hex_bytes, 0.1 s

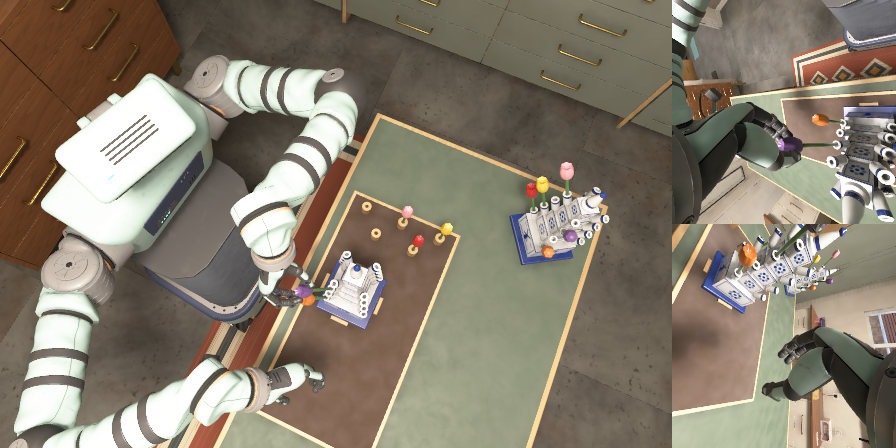R -65 897 -33, 20 91 -36, 88 0 48, 41, tips 12 12 105, 18 66 106, 3 66 105. L -58 823 133, 64 75 -17, 70 -49 52, 18, tips 13 -24 104, 17 -55 105, 3 -54 105. Base. Camera 1102, 0 96 29, 100 0 0

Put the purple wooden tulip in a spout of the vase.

8008008008008008007D6800800800800800800800800800812803819800800800F6C800800800800800800800800800800800800
